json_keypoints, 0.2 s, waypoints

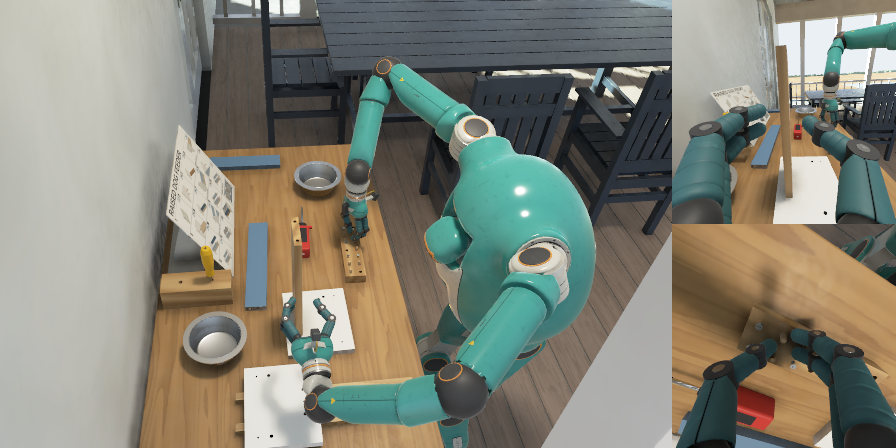R 322 -301 53, 0 0 -100, -49 87 0, 15, tips 0 -17 146, 12 16 147, -12 16 147. L 506 143 265, 7 -99 11, -99 -8 -11, 40, tips 0 29 145, 12 -27 146, -12 -28 146. Base. Camera 568 958 1283, -11 -72 -68, -99 12 4
{"right": {"points": [321.5, -301.0, 172.8, 330.4, -316.3, 52.8, 313.0, -285.7, 52.8], "thumb": [0.0, -16.6, 145.7], "index": [11.5, 15.6, 146.8], "middle": [-11.5, 15.7, 146.5]}, "left": {"points": [497.7, 262.3, 250.9, 476.7, 141.0, 261.5, 535.7, 145.9, 267.8], "thumb": [0.0, 29.1, 145.0], "index": [11.5, -27.4, 146.5], "middle": [-11.5, -27.8, 146.2]}, "base": [0.0, 0.0, 0.000]}

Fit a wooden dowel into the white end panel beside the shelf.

{"right": {"points": [321.7, -301.2, 169.9, 329.7, -317.1, 49.9, 312.5, -286.1, 49.9], "thumb": [0.0, -16.9, 146.0], "index": [11.5, 15.9, 146.9], "middle": [-11.5, 15.8, 147.1]}, "left": {"points": [497.5, 262.2, 251.9, 476.4, 140.8, 262.1, 535.6, 145.7, 268.1], "thumb": [0.0, 29.0, 144.9], "index": [11.5, -27.3, 146.3], "middle": [-11.5, -27.5, 146.1]}, "base": [0.1, 0.0, 0.000]}
